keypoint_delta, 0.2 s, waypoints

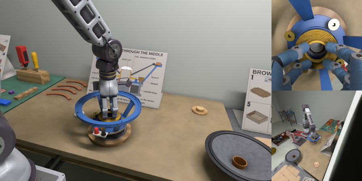R -90 387 573, -1 100 0, 27 1 -96, 27, tips 19 -20 146, 18 23 146, -18 19 146, -18 -18 146. Base. Camera 488, 2 45 89, 100 -5 0

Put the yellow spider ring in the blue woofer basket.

R500513500504500486495500515t499505498i500493498m500491497r500508497 B500500500
